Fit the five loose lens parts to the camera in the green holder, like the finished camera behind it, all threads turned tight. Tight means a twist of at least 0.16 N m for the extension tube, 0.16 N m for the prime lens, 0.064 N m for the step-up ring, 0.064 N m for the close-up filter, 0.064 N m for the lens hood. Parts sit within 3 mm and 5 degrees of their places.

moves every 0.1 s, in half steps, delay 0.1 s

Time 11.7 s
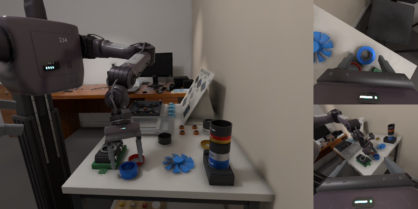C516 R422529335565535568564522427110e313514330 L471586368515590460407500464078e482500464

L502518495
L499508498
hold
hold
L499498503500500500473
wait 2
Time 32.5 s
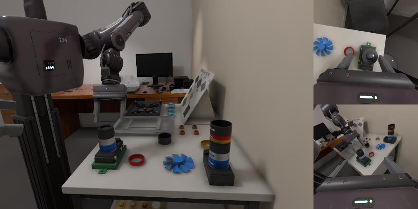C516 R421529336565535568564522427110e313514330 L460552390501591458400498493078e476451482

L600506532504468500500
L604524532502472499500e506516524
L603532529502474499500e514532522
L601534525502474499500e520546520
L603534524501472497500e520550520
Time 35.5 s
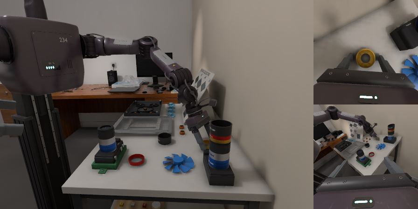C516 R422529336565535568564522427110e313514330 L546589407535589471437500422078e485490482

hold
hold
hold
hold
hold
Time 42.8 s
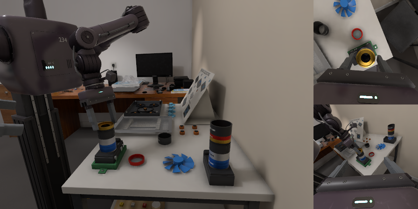C516 R422529336565535567564522427110e313514330 L450558388518597486446498416069e475462455

L497500503513482520500
L497498503513482520500e497502493
L498500505513480520500
L500500504509466516500
L499498503503442507500e498500495
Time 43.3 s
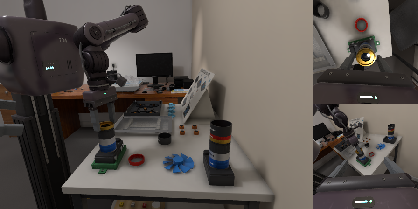C516 R422529335565535567564522427110e313514330 L450558388501600500467500406069e475463454

L497498503501426502500
L497498503499420498500e500504496
L499500503499420498500e496492495
L501500502500420500500
L499500503500420500500e501506497
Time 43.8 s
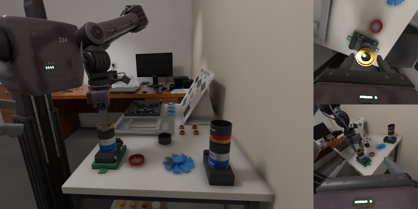C516 R422529336565535568564522427110e313514330 L450558388500600500539500408069e475463453

L499498503500420500500e497494497
L499498503500438500500
L499500503500470500500
L499500503
hold
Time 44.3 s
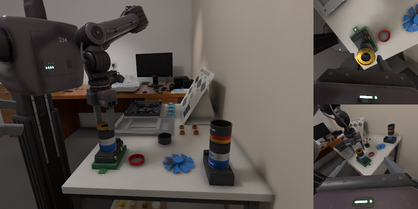C516 R422529336565535568564522427110e313514330 L450558388500600500575500434069e475463453

L499498503500500500483
hold
hold
hold
hold
hold
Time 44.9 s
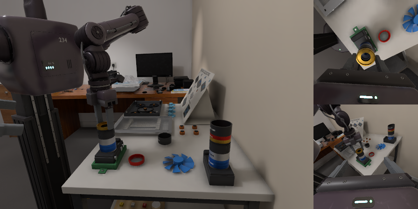C516 R422529336565535568564522427110e313514330 L450558388500600500575500434057e475463453

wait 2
L499500503498532501500e494488496
L499502503498566501500
L499502503499588498500
L499500503499600498500
L499500503500606500500e482472493
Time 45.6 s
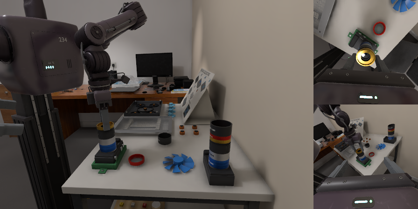C516 R422529336565535568564522427110e313513330 L450558388500600500522500402057e473458453

L499500503500606500500
L499498503500608500500
L499498503500608500500e479470492
L499498503500608500500
L499498503500608500500
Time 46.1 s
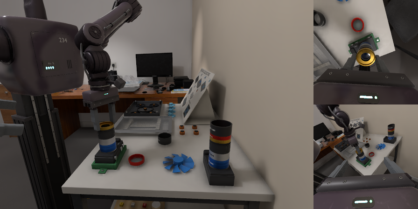C516 R422529336565535568564522427110e313514330 L450558388500600500427500431057e467450451

L499498503498608501500e474470492
L499498503498608501500
L499498503499608498500
L499498503500606500500
L499498503500606500500
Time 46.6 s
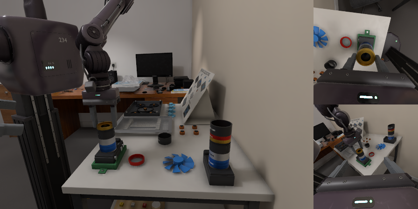C516 R422529336565535568564522427110e313514330 L450558388500600500404500527057e460442449

L499498503500608500500e466474487
L499498503500608500500
L499498503500606500500e481488491
L499498503500608500500e491496495
L499498503500600500510e498500496
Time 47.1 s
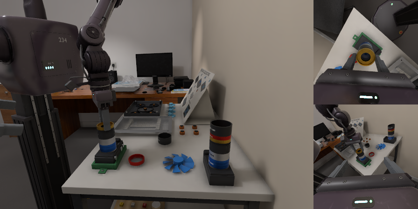C516 R422529335565535568564522427110e313514330 L450558388500600500473500596057e454437447

L499498503500562500509
hold
hold
L499498503500500500500
hold
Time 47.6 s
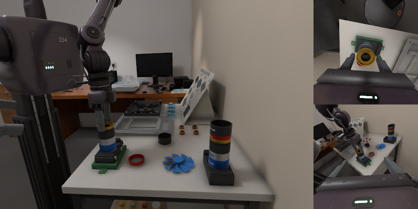C516 R422529336565535568564522427110e313514330 L450558388500600500501500600066e453437447

L499500503500492500500
L499500503500454500500
L499498503498414501500
L500498504500396500500
L499500503500392500500
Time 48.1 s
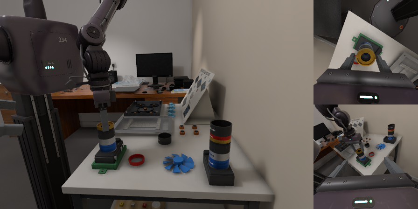C516 R422529336565535567564522427110e313514330 L450558388500600500449500586066e459441449

L499500503499392498500
L499498503499392498500
L499498503500392500500e521526504
L499500503500392500500
L499500503500394500500
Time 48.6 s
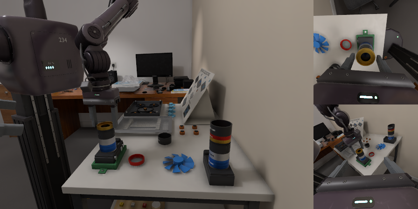C516 R422529336565535568564522427110e313514330 L450558388500600500400500500066e466448451

L499498503500394500500
L499498503500392500500
L499500503500392500500e516526502
L499500503499392498500
L499498503499392498500
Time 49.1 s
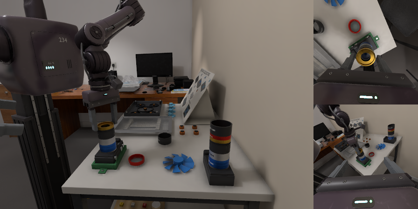C516 R422529336565535568564522427110e313514330 L450558388500600500449500414066e472456453

L499498503500394500500
L499498503500392500500e511526500
L499500503500392500500
L499500503500392500500e501506497
L499500503500394500500e499500498
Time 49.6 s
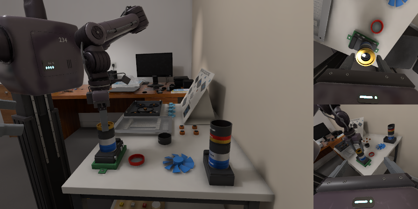C516 R422529336565535567564522427110e313514330 L450558388500600500548500412066e475463453

L499498503500394500500e498500496
L499498503500392500500e498500496
L499498503500392500500e497494497
L499500503500398500500e498498496
L499500503500408500486
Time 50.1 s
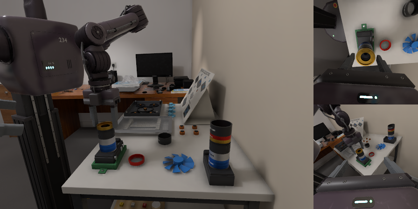C516 R422529336565535568564522427110e313514330 L450558388500600500600500493066e475462453

L499498503500440500500
L499498503500472500500
L499498503500490500500
hold
hold
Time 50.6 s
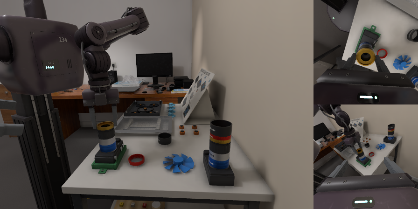C516 R422529336565535568564522427110e313513330 L450558388500600500597500523057e475464453

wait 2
L499500503498546501500e493486499
L499500503498592501500
L499500503499606498500
L499500503499608498500e485472491
L499500503500608500500
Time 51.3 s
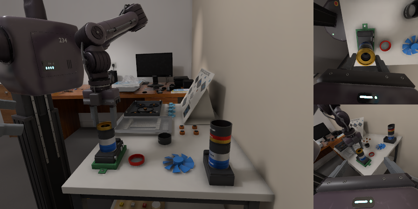C516 R422529336565535568564522427110e313514330 L450558388500600500591500459057e473458453

L499500503500608500500
L499500503499608498500e479470492
L499500503499608498500
L499500503500608500500
L499498503500608500500e478472490
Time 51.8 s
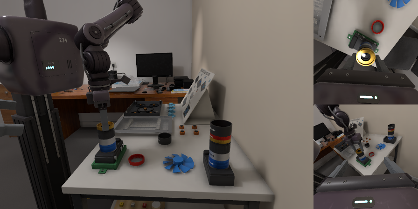C516 R422529336565535568564522427110e313514330 L450558388500600500512500401057e468451451

L499498503500608500500
L499500503500606500500
L499500503500606500500e471472489
L499498503500608500500
L499498503500608500500
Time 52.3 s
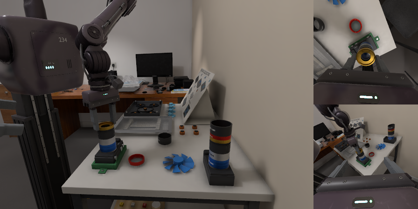C516 R422529336565535568564522427110e313514330 L450558388500600500421500439057e461443449

L499500503498608501500e468476488
L499500503498608501500
L499498503500608500500
L499498503500608500500e485492491
L499498503500608500500e504504498
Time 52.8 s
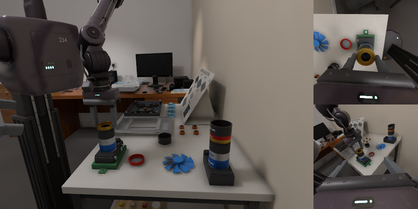C516 R422529336565535568564522427110e313514330 L450558388500600500407500537057e453437447

L499498503500606500500e509508500
L499498503500606500500e498502496
L499498503500602500500e498502496
L499498503500592500510
L499498503500560500508e498500496
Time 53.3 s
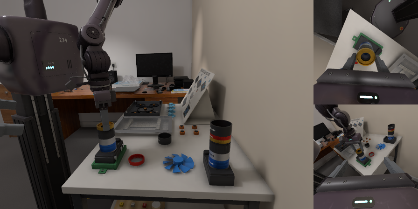C516 R422529336565535568564522427110e313514330 L450558388501600500480500598057e453437447

L497498503500528500500
hold
L499500503500502500500
hold
hold
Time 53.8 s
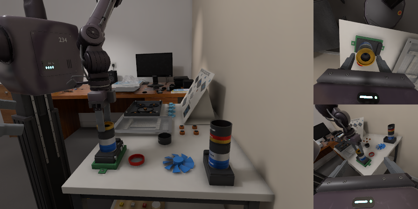C516 R422529336565535568564522427110e313514330 L450558388501600500501500600065e453437447

hold
hold
L499498503500454500500
L499498503500408500500
L501500502500394500500
L501500502500392500500
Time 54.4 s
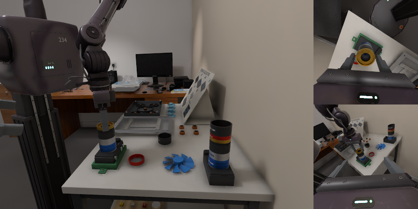C516 R422529336565535567564522427110e313514330 L450558388500600500449500586065e459441448

L499498503498392501500
L499498503499394498500
L500500504499392498500
L499500503500392500500e521528504
L499498503500392500500
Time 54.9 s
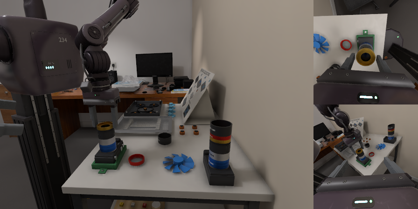C516 R422529336565535567564522427110e313514330 L450558388500600500400500500065e467449451

L499498503500392500500
L499500503500394500500
L499500503500394500500e515528500
L499498503500392500500
L499498503500392500500
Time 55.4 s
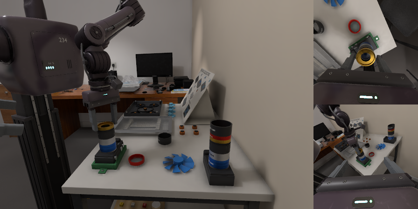C516 R422529336565535568564522427110e313514330 L450558388500600500449500414065e472457453

L499500503499392498500
L499500503500392500500e511526500
L499498503500392500500e505516498
L499498503500392500500e498502496
L497500503500392500500
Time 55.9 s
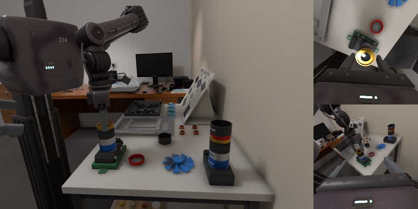C516 R422529336565535568564522427110e313514330 L450558388500600500547500412065e475462453

L497500503500394500500e498500496
L499498503500394500500e498498496
L499498503500392500500e498498496
L499500503500392500500e498500496
L499498503500400500500
